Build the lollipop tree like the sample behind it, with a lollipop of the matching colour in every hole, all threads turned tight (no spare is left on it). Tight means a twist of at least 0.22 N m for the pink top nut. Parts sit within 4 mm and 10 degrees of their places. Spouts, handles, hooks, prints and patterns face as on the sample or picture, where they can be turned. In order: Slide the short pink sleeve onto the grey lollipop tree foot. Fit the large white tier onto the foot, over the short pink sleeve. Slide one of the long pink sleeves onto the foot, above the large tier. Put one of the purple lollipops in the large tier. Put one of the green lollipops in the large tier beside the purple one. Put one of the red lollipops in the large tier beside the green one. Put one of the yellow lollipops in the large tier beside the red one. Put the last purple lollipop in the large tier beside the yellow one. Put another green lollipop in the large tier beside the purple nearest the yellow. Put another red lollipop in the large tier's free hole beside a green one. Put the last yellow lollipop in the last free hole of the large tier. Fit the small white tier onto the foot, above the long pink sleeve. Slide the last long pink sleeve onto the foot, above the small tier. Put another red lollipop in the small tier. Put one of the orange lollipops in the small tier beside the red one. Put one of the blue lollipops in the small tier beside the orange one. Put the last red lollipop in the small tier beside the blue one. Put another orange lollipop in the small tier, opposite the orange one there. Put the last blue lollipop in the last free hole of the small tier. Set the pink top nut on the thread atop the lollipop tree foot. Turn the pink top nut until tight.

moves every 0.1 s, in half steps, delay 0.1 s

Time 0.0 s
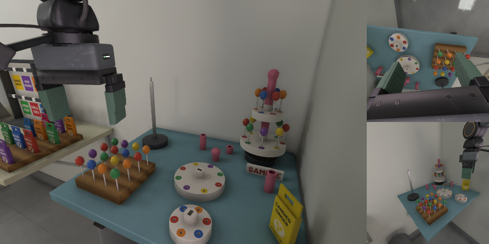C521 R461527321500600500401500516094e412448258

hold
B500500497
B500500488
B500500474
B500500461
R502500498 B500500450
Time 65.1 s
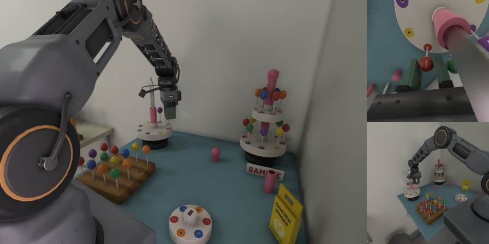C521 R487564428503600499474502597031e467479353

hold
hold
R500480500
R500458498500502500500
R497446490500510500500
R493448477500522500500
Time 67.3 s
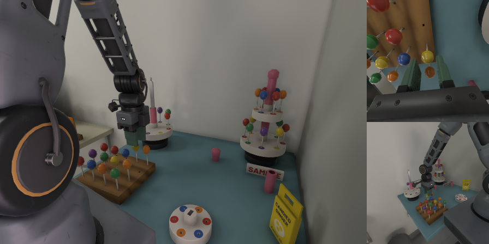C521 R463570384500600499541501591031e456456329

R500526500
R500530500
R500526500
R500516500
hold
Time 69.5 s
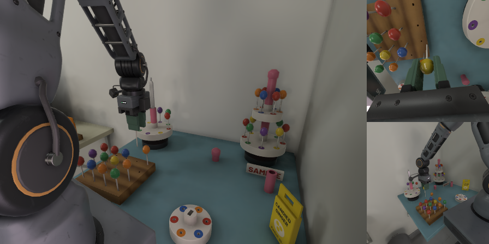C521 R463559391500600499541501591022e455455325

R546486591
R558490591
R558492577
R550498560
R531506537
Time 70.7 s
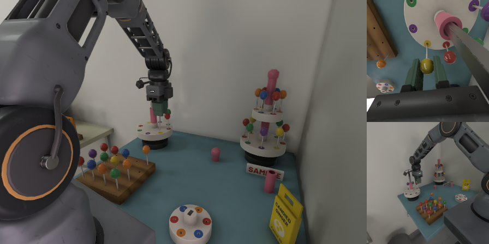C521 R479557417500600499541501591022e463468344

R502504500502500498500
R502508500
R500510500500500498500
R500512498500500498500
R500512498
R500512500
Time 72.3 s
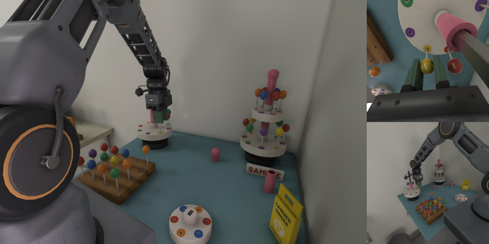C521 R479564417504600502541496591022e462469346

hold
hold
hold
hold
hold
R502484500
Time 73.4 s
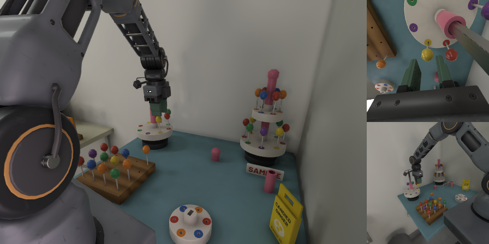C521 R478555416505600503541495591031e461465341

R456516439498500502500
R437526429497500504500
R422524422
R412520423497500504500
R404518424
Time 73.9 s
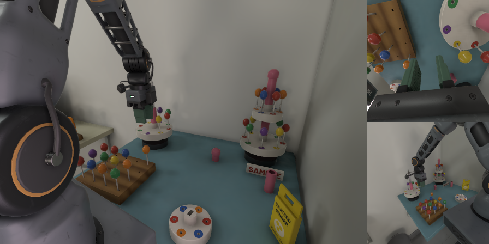C521 R465558399503600501541497591031e455457331

R401518427497500504500
R403520432
R406522436499500504500
R420524448499500504500
R439528461
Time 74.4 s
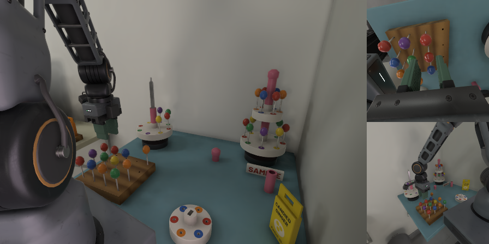C521 R439563379501600500541499591031e447453321

R465530479
R487528494
R498518500
hold
hold
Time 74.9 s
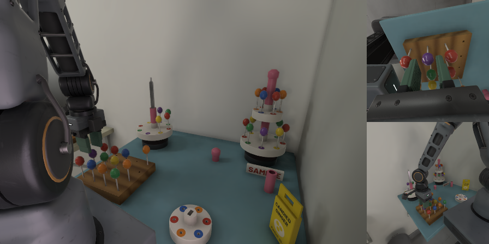C521 R431570374500600500541500591031e443454323

hold
R500512500
R500526500
R500532500
R500526500
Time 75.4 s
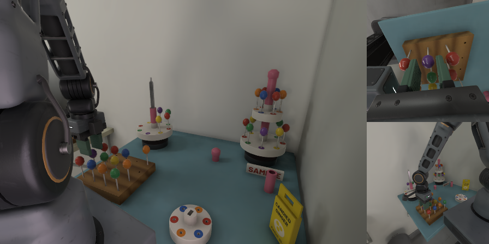C521 R430573374500600500541500591031e443455325

R500514500
hold
hold
R500500500500500500485
hold
hold
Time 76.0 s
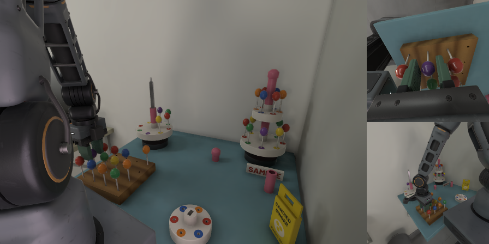C521 R430577374500600500541500591031e442456328

hold
hold
hold
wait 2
R502482500
R502462500
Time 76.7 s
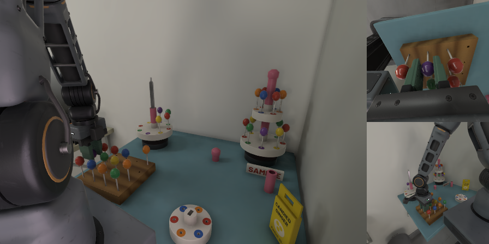C521 R430576374500600500541500591022e442456328

R504440501
R509422505
R524414514
R543418524
R565434543
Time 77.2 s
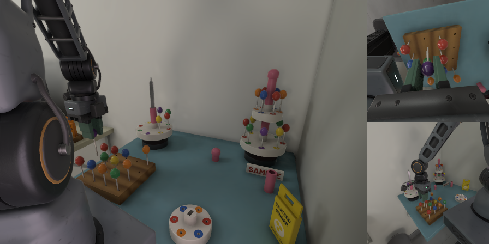C521 R434557376500600500541500591022e446451316

R578454562
R577480582
R569500597
R562512604500500500500
R560520603
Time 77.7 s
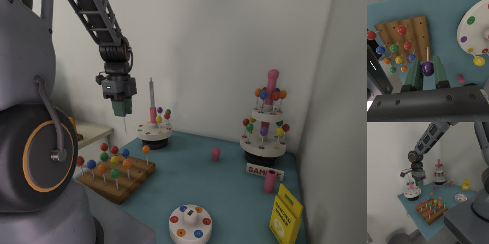C521 R453550397500600499541501591022e451453323

R556524591
R548528573
R532528547
R517526525
R505516509
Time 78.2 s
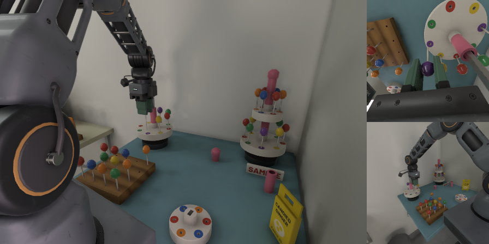C521 R465556416499600499541501591022e457465341

hold
hold
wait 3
R500502502
R500508502
R500510502
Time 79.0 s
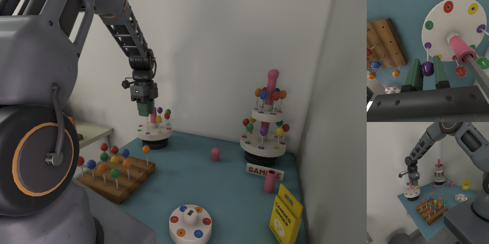C521 R466557416499600500541501591022e457466343

R500510500
R500510500
R500512500
R500512500
R500512500
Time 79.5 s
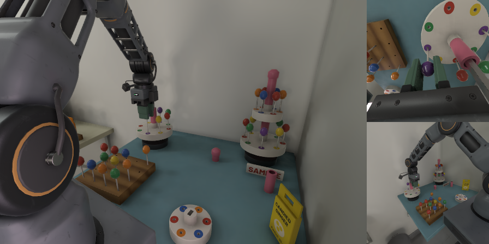C521 R466560416499600500541501591022e457467344

R500512500
R500510500
R500510500500500498500
R498508498
R498506498503500496500
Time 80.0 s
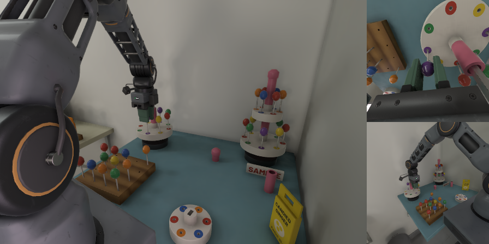C521 R466563416500600500541500591022e457468345

R498504498503500494500
R498502500503500494510
R498500500502500498509
hold
hold
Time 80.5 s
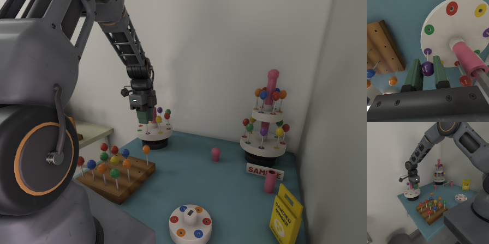C521 R465564416503600502541497591025e456467345

hold
hold
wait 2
R500484500
R500466500
R499452494498500498500
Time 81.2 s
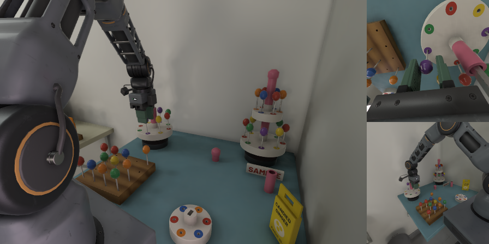C521 R465562416503600502541497591031e456467344

R496452485497500494500
R492472469494500487500
R485496449490500482500
R472514429490498484500
R460520410493498491500
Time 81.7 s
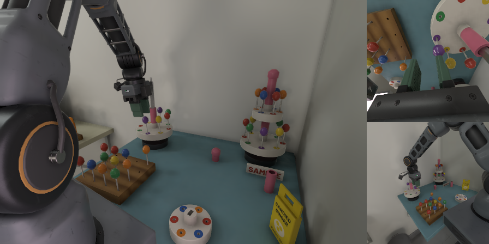C521 R462555408513599497540498592031e454462338

R450518398496498497500
R444516395498496502500
R442518397496496499500
R443524401495498493500
R453532419493498491500
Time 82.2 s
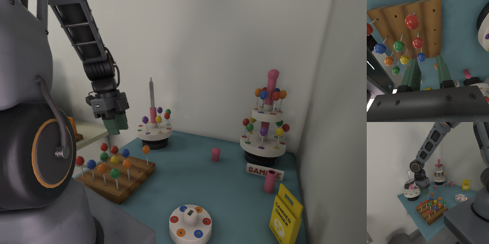C521 R448560380517598494537499593031e448454323

R464538440493498491500
R480538469
R491534489
R498520498
R500508500
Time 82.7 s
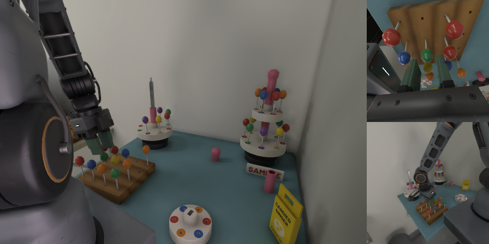C521 R442570369522597491536500593031e444454323

R500500500
hold
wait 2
R500514500
R500526500
R500530500
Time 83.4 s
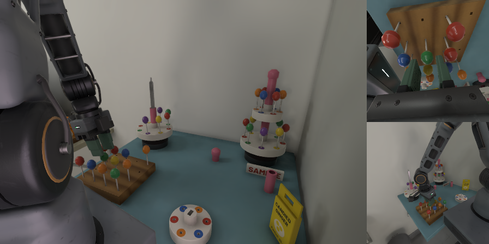C521 R442571369522597491536501593031e443454324

R500526500
R500516500
R500506500
hold
R500500500500500500485
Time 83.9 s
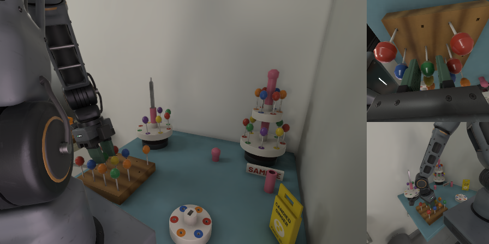C521 R442576369522597491536501593031e442457329

hold
hold
hold
hold
hold
hold
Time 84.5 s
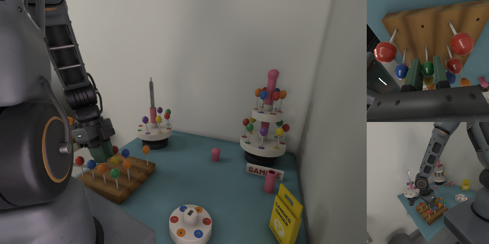C521 R442577369522597491536501593022e442457329

hold
R500482500
R500460500
R502432502
R501412508
R503402525
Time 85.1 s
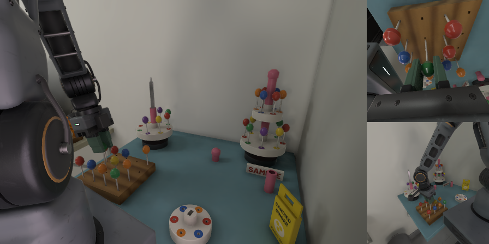C521 R442566370522597491536500593022e444454322

R504404545
R508426574
R511454596
R516484615
R523506624
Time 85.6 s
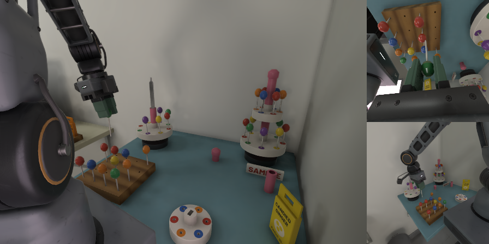C521 R444547388522597490536501593022e446452319

R531520624
R538528618
R544534603
R545536581
R535532551
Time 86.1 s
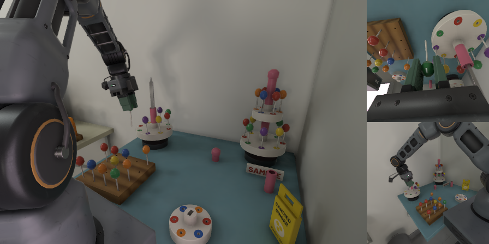C521 R453553418522597490536501593022e447467344

R518526527
R507516511
hold
hold
hold
R500502500
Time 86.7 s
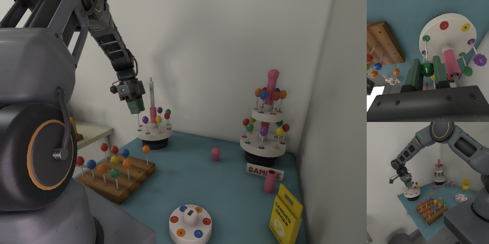C521 R456557424522597491536501593022e449474351

R502506500502500498500
R502510500505500497500
R500512500
R500512498
R500512500
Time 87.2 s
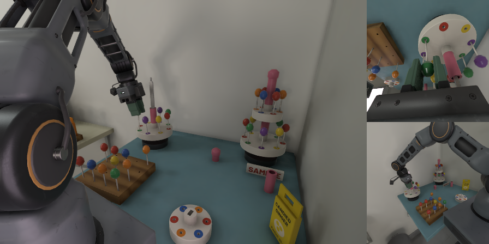C521 R456559424524597493536498593022e448474351

R500510500
R500510500
R500512500
R500512500
R500510500
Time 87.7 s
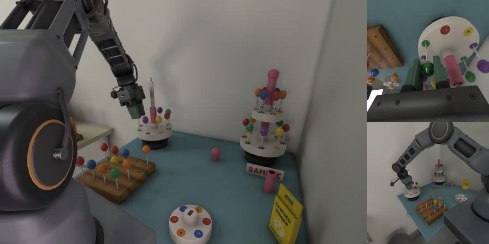C521 R456563424524597493536498593022e448475352

R500508500498500498500
R500506502496500497500
R499504504494500497500
R500502502494500497510
R500500500498500498509
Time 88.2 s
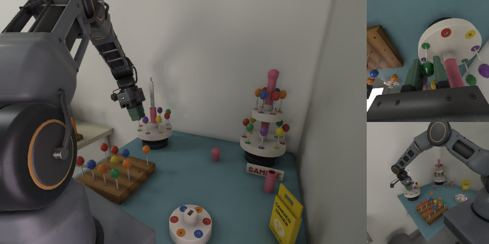C521 R456564424525596490536501593022e448477354

R500500500500500500500
hold
hold
hold
hold
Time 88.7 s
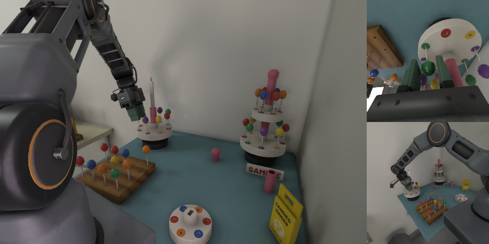C521 R456564424526596489536501593031e448477354

hold
R500482500
R500462498
R497450492
R495454481498500498500
R487476464499498496500
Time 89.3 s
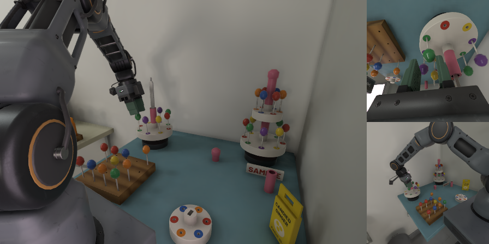C521 R456557423526596489536501593031e448474352

R476504444500496500500
R459522421504492513500
R447526404509490525500
R438528394510490532500
R434530396510492532500
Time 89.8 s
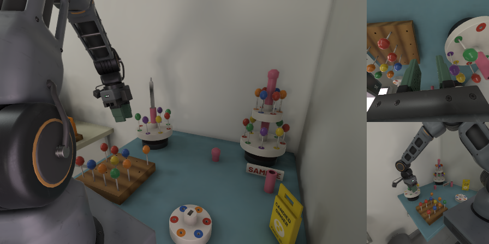C521 R446559403516599495530500595031e446463339

R442534411507494523500
R453536431504496515500
R471536462501498508500
R488534484499500504500
R499522496
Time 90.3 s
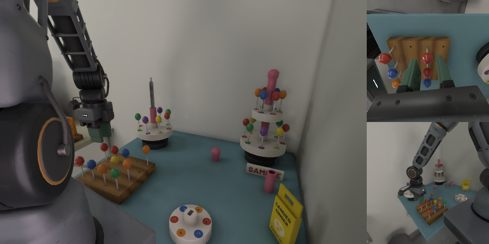C521 R434568385501600500526500596031e445456328

hold
hold
R500512500
R500526502
R500532500
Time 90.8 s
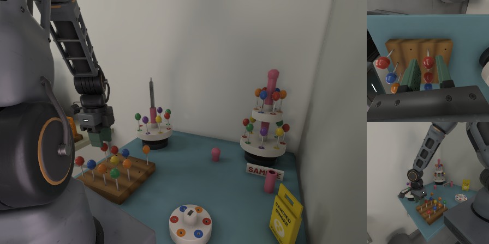C521 R434572385500600499526501596031e444457330

R500526500
R500516498
hold
R500500500
R500500500500500500485
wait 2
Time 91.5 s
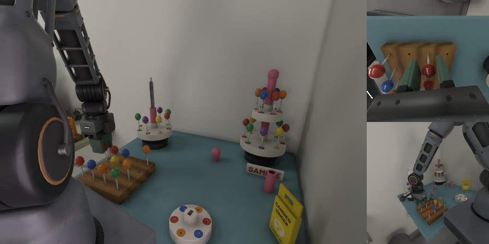C521 R434577385500600499526501596031e443460334

hold
hold
hold
hold
hold
R500482500
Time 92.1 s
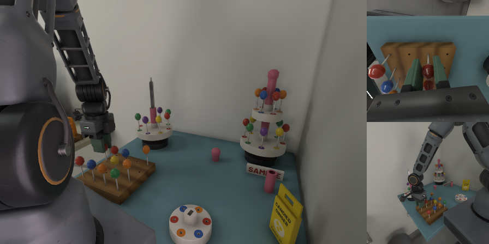C521 R434577385500600499526501596022e443460334

R500464502
R499444506
R498434514
R495440536
R494456560
